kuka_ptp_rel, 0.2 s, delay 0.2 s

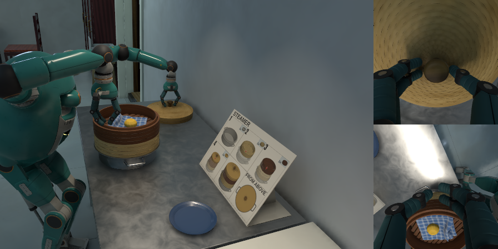R joints 133 93 -88 119 -64 94 54, 403 -281 295, 0 0 -100, -100 1 0, 9, tips 0 -14 145, 12 12 146, -12 13 147. L joints 88 80 -78 66 -80 77 20, 552 504 73, -1 1 -100, 97 26 -1, 45, tips 0 31 145, 12 -31 146, -12 -31 147. Torso joints 420. Base. Camera 730 -1276 764, -3 91 -42, 100 6 6

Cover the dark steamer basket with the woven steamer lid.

L: GRIP(30.6)
L: SET_thumb({thumb_x 0.0, thumb_y -2.9, thumb_z 0.0})
L: SET_index({index_x 0.0, index_y 3.0, index_z 0.0})
L: SET_middle({middle_x 0.0, middle_y 2.8, middle_z 0.0})
